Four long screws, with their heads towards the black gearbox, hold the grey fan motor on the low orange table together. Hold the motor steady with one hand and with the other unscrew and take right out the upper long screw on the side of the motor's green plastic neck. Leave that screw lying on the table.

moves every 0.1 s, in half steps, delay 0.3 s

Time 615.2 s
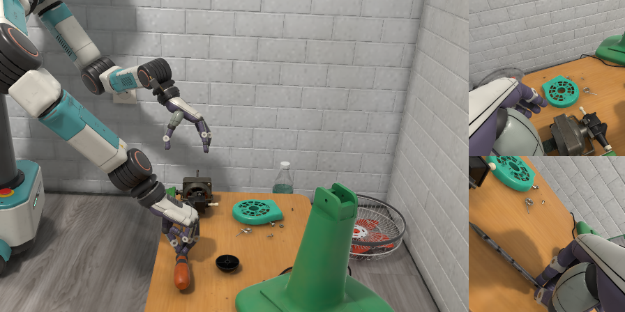C525 R476665482503599485599498511000t515539622i523554621m506554623r492529563l483531556e398557470 L473633554496588453400493495088t515504622i521402620m504401623r487400619l472402601e396610635

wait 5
R500494500
R502490502
R504484502
R506476502
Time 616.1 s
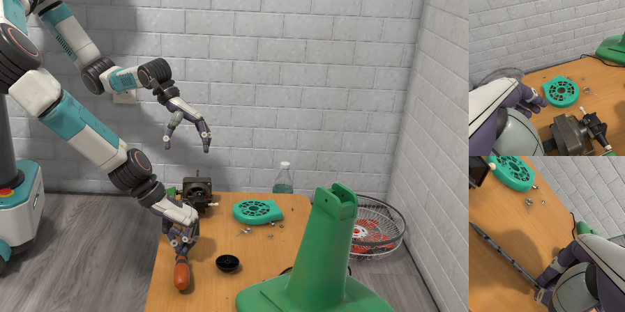C525 R476664482503599485599498511000t514539622i522553621m506553622r492529563l483531556e398557470 L473633554496588453400493495088t515504622i521402620m504401623r487400619l472402601e396610635

R508470504
R512468509
R517472511
R525478515
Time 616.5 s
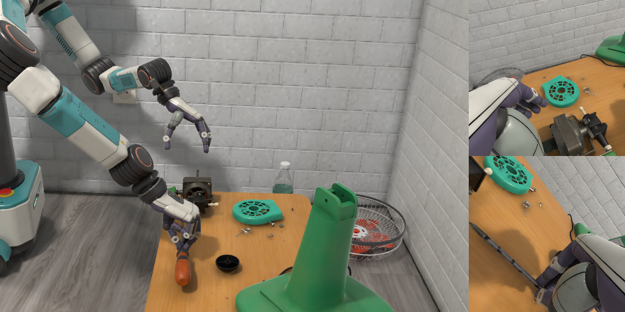C525 R477660483503599485599498511000t514539622i522553621m506553622r492529563l483531556e397554469 L473633554496588453400493495088t515504622i521402620m504401623r487400619l472402601e396610635

R537486522500502498500
R549492527
R554494533498504498500
R556496533498504498500t506540473i497481491e543518524
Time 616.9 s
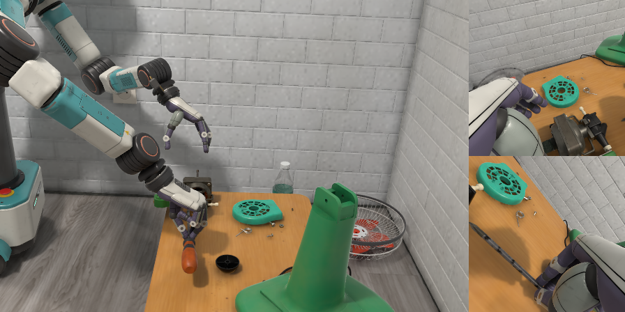C525 R481656485503599485599498511000t514539622i522553621m506553622r492529563l483531556e398553469 L473633554496588453400493495088t515504622i521402620m504401623r487400619l472402601e396610635

R556498533500504496500e543516526
R556498535
R550500537
R550500541498498496500
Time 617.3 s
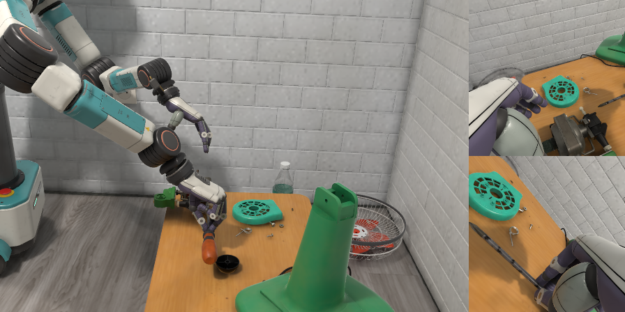C525 R492655492504599484600497509000t514539622i522554621m506553622r492529563l483531556e406557474 L473633554496588453400493495088t515504622i521402620m504401623r487400619l472402601e396610635

R546500545498496494500
R543502548500496496500
R543502550500494496500
R541502550500492496500
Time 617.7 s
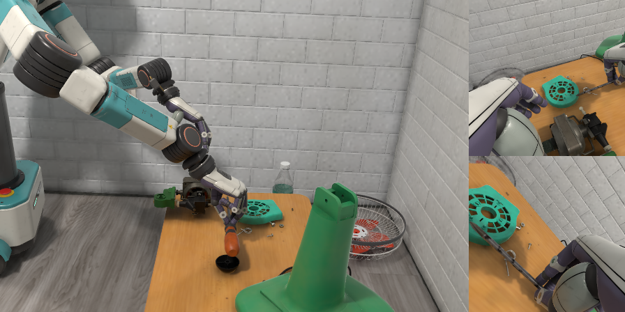C525 R506655501507598484599494509000t514539622i523554621m506554622r492529563l483531556e416563482 L473633554496588453400493495088t515504622i521402620m504401623r487400619l472402601e396610635

R541502550500492496500
R541502550500494496500
R541502550500494496500e536510544
R541502548498494496500
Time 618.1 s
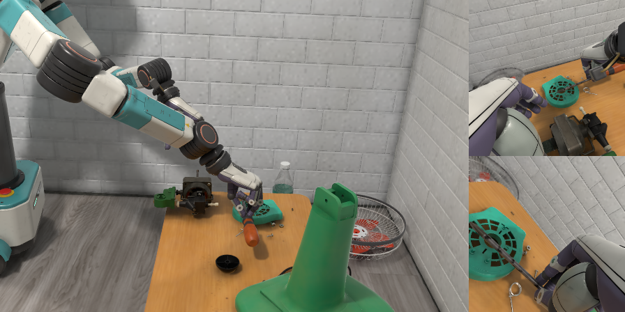C525 R514656511510598485599492513000t514539622i523554621m506554622r492529563l483531556e422566488 L473633554496588453400493495088t515504622i521402620m504401623r487400619l472402601e396610635

R540502544498494496500
R536506542500494496500
R536502540500494496500
R534502540500494496500
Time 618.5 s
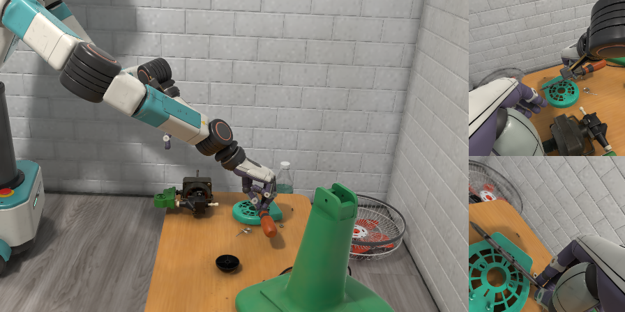C525 R524657522513598485598489517000t514539622i523554621m506554622r492529563l483531556e430569497 L473633554496588453400493495088t515504622i521402620m504401623r487400619l472402601e396609635

R534504540500494496500
R534504538500494498500
R530504534498494498500
R526508529498494496500
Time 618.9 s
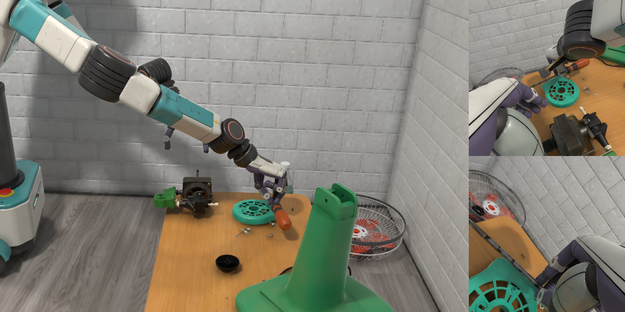C525 R532659531516598486597487522000t514539622i523554621m506554622r492529563l483531556e435572507 L473633554496588453400493495088t515504622i521402620m504401623r487400619l472402601e396609635

R521512523
R513512515
R506512506
R502514502
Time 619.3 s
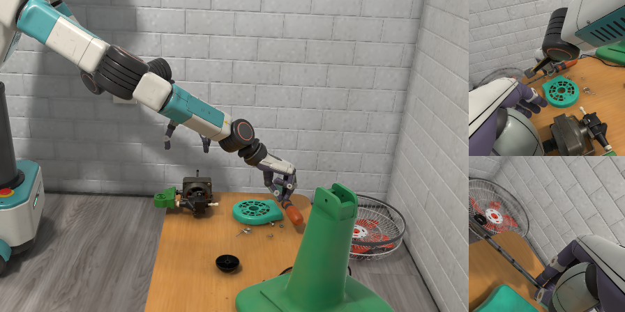C525 R539660539519597487595485527000t514539622i523554621m506554622r492529563l483531556e440574519 L473633554496588453400493495088t515504622i521402620m504401623r487400619l472402601e396609635

R500510498
R500504500
hold
hold
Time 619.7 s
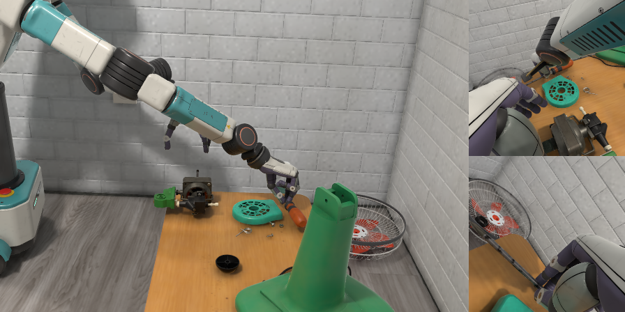C525 R540664541519597487595485527000t514539622i523554621m506554622r492529563l483531556e441577527 L473633554496588453400493495088t515504622i521402620m504401623r487400619l472402601e396609635

hold
hold
hold
hold
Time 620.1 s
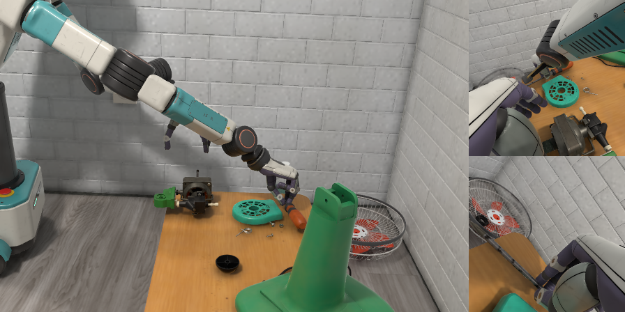C525 R540665541519597487595485527000t515539622i523554621m506554622r492529563l483531556e441578527 L473633554496588453400493495088t515504622i521402620m504401623r487400619l472402601e396609635

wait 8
Rt505540474i496481492
hold
hold
hold
Ri496483492m498475482
hold
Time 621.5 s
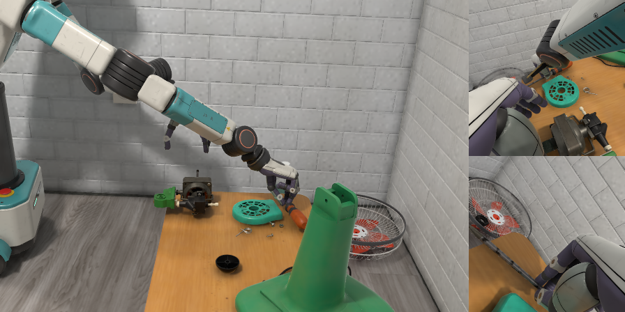C525 R540664541519597487595485527000t514539622i523553621m506554622r492529563l483531556e441578527 L473633554496588453400493495088t515504622i521402620m504401623r487400619l472402601e396609635

hold
hold
hold
hold
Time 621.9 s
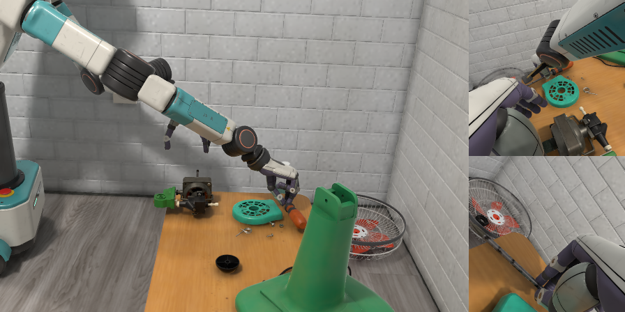C525 R540664541519597487595485527000t514539622i523554621m506554622r492529563l483531556e441578527 L473633554496588453400493495088t515504622i521402620m504401623r487400619l472402601e396609635

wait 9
R500500500
R500502500
R500504500
R500506500
R500510500
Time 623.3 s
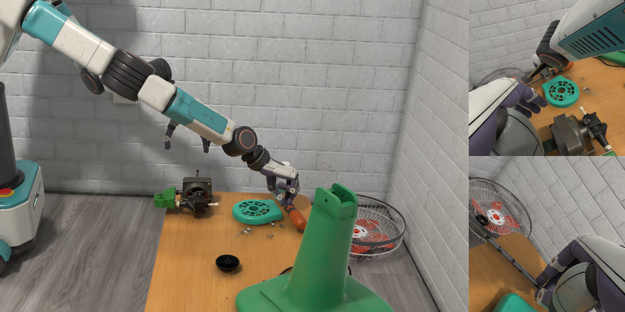C525 R540665541519597487595485527000t514539622i523554621m506554622r492529563l483531556e441578527 L473633554496588453400493495088t515504622i521402620m504401623r487400619l472402601e396609635

R500510500
R500508500
R500508500
R500506500
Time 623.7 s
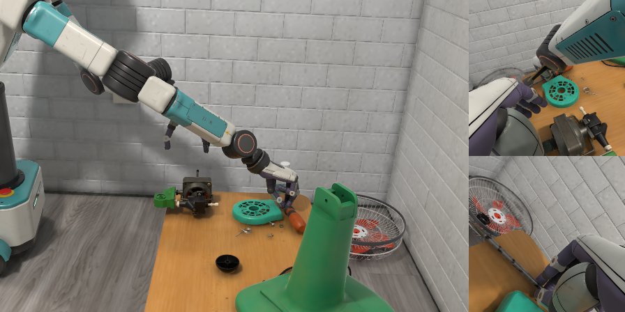C525 R540667541519597487595485527000t514539622i523554621m506554622r492529563l483531556e441580531 L473633554496588453400493495088t515504622i521402620m504401623r487400619l472402601e396609635

R500502500
hold
hold
hold
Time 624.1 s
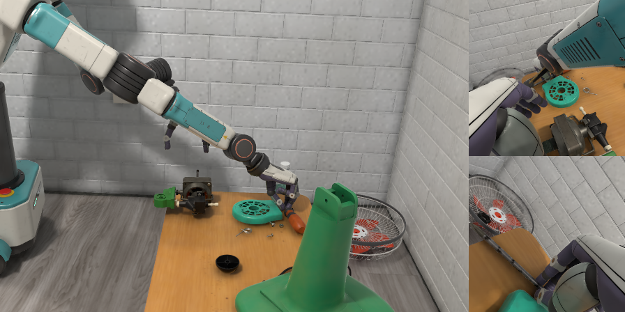C525 R541668541519597486595485527000t514539622i523554621m506554622r492529563l483531556e440582534 L473633554496588453400493495088t515504622i521402620m504401623r487400619l472402601e396609635

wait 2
R500504500t504533481i497485494m498479487
Rt501514495i499494498m499492496r500500499
Rt500499500i501500500m500501500r500500499l501500500
Rr499500500l499500500
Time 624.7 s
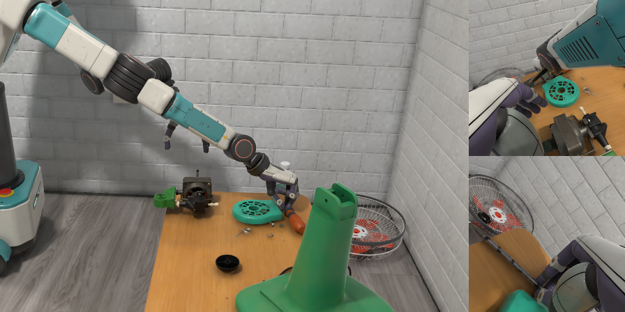C525 R541668541519597486595485527000t514539622i522554621m506554622r492529563l483531556e440582534 L473633554496588453400493495088t515504622i521402620m504401623r487400619l472402601e396609635

Rt500499500i501500500m501500500r499500500l500500501
Rt500499500m500500499r500500499l500500501
Rt500497500i500502500m500501499r501500500l501500500
Rt501492500i500506501m500505499r500500503l501500503
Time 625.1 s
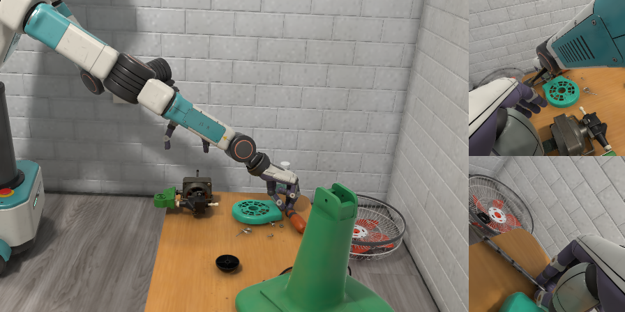C525 R541668541519597486595485527003t514538622i523556621m506556623r492528563l483531556e440582535 L473633554496588453400493495088t515504622i521402620m504401623r487400619l472402601e396609635

Ri500508501m500505499r499501507l500500505
Rt502492501i501505501m500504500r499501505l500500506
Rm500501500r499502509l499501509
Ri500499500l500500505
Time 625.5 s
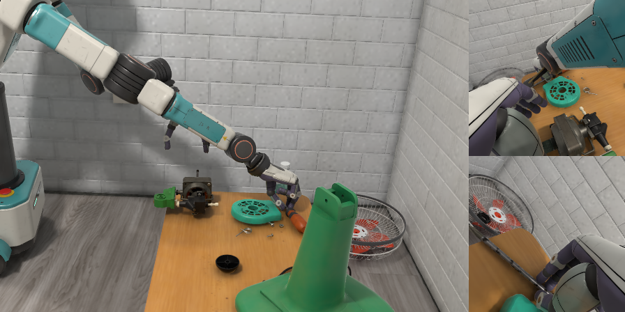C525 R541668541519597486595485527009t514536621i523560622m506560622r492528566l483531557e440582535 L473633554496588453400493495088t515504622i521402620m504401623r487400619l472402601e396609635

Rt502495502i500498500r500502506l500500506
Ri500498500r500501503l500500504
Rl500501504
Rt502495502
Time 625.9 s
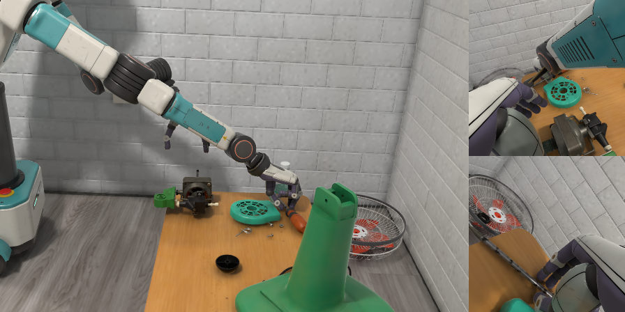C525 R541668541519597486595485527014t514534621i524563623m506562622r491530575l482531566e440582535 L473633554496588453400493495088t515504622i521402620m504401623r487400619l472402601e396609635

Rl500501502
hold
Rt502495502
hold
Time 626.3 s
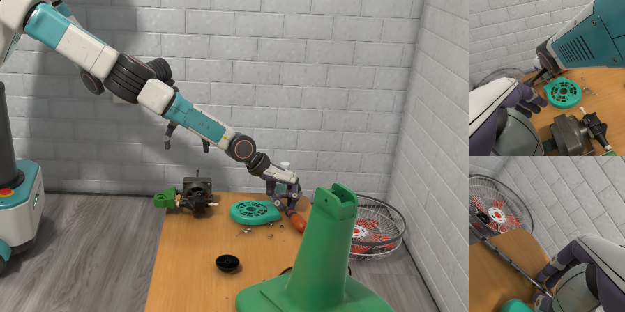C525 R541668541519597486595485527013t515534621i524562623m506562622r491531578l482532570e440582535 L473633554496588453400493495088t515504622i521402620m504401623r487400619l472402601e396609635

Rt503495502
hold
hold
hold
hold
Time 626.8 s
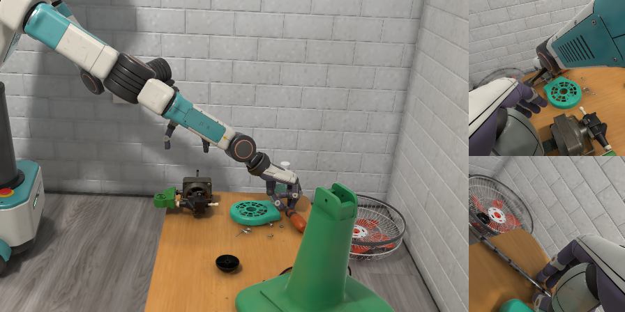C525 R541668541520597486595485527013t515534622i524562623m506562622r491531578l482532570e440582535 L473633554496588453400493495088t515504622i521402620m504401623r487400619l472402601e396609635

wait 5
Rt502495502
hold
hold
hold
R496506500
